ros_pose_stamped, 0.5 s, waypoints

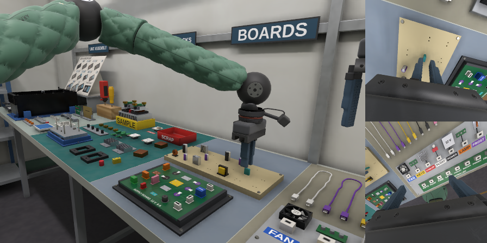R 741 7 230, 0 0 -100, 0 -100 0, 110. L 796 330 46, -1 0 -100, -95 -32 1, 17. Camera 332 -116 308, 48 85 -23, 87 -49 1
right_pose: {position: {x: 0.7406, y: 0.0073, z: 0.2304}, orientation: {x: 1.000, y: 0.000, z: -0.001, w: 0.001}}
right_gripper: {position: 0.1100}
left_pose: {position: {x: 0.7961, y: 0.3295, z: 0.0458}, orientation: {x: 0.812, y: -0.584, z: -0.003, w: 0.003}}
left_gripper: {position: 0.0168}

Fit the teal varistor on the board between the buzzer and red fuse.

right_pose: {position: {x: 0.7399, y: 0.0073, z: 0.2311}, orientation: {x: 1.000, y: -0.001, z: -0.001, w: 0.001}}
left_pose: {position: {x: 0.8019, y: 0.3285, z: 0.0407}, orientation: {x: 0.808, y: -0.589, z: -0.001, w: 0.001}}
